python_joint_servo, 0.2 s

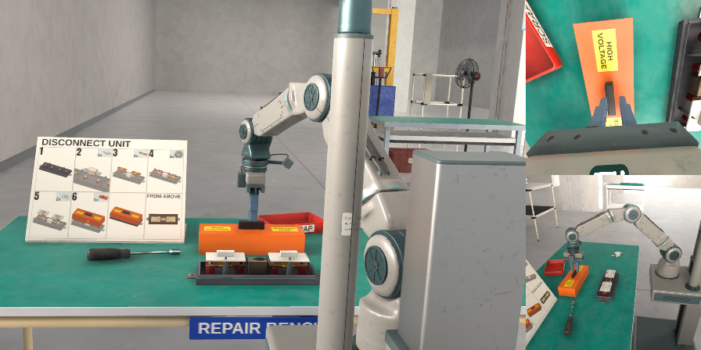R joints -16 42 5 72 -3 66 -68, 643 202 946, 0 0 -100, -100 2 0, 21. Torso joints 468. Base. Camera -860 358 1339, 98 -12 -18, -11 -99 4
arm.servo_j([-0.280, 0.732, 0.089, 1.257, -0.060, 1.155, -1.180])
arm.gripper.move(0.021)
torso.move(0.468)
base.move(0.000, 0.000, 0.000)

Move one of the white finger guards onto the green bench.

arm.servo_j([-0.272, 0.622, 0.095, 1.424, -0.057, 1.099, -1.175])
arm.gripper.move(0.019)
